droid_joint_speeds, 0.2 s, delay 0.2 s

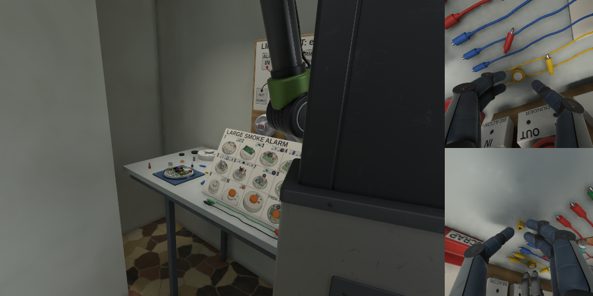R joints -52 -23 93 -41 -86 -46, 275 -122 38, 21 5 -98, -35 94 -2, 16, tips 0 -16 146, 12 20 148, -12 15 147. L joints -45 9 66 -40 -75 -85, 429 -34 51, -3 -2 -100, 77 64 -3, 41, tips 0 30 146, 12 -29 146, -12 -29 147. Torso joints 823. Base. Camera -422 90 474, 89 37 -27, 39 -92 1

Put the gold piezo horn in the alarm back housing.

[0.01, 0.00, 0.01, 0.00, 0.00, -0.01, 0.89, 0.000, 0.000, 0.000, 0.000, 0.000, 0.000, 0.000, 0.000, 0.000, 0.00, 0.00, 0.00, 0.00, 0.00, 0.00, 0.67, 0.000, 0.000, 0.000, 0.000, 0.000, 0.000, 0.000, 0.000, 0.000, 0.000, 0.000, 0.000, 0.00]
